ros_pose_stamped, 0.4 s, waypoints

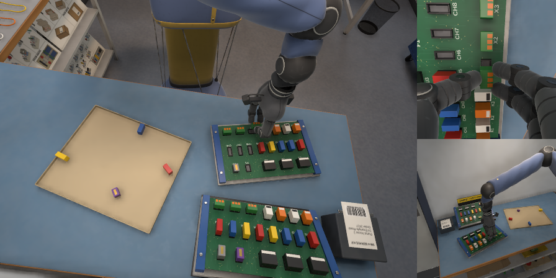R 674 134 78, -3 0 -100, -100 6 3, 12, tips 0 -18 175, 15 16 177, -15 18 177. Camera 986 -112 657, -42 13 -90, 12 99 9
pose: {position: {x: 0.6738, y: 0.1340, z: 0.0779}, orientation: {x: 0.686, y: -0.728, z: -0.010, w: 0.012}}
gripper: {position: 0.0122}
thumb: {thumb_x: 0.0000, thumb_y: -0.0177, thumb_z: 0.1748}
index: {index_x: 0.0152, index_y: 0.0164, index_z: 0.1767}
middle: {middle_x: -0.0152, middle_y: 0.0177, middle_z: 0.1767}

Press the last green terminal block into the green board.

pose: {position: {x: 0.6735, y: 0.1326, z: 0.0544}, orientation: {x: 0.686, y: -0.728, z: -0.011, w: 0.013}}
gripper: {position: 0.0000}
thumb: {thumb_x: 0.0000, thumb_y: -0.0016, thumb_z: 0.1676}
index: {index_x: 0.0152, index_y: 0.0037, index_z: 0.1719}
middle: {middle_x: -0.0152, middle_y: 0.0049, middle_z: 0.1721}
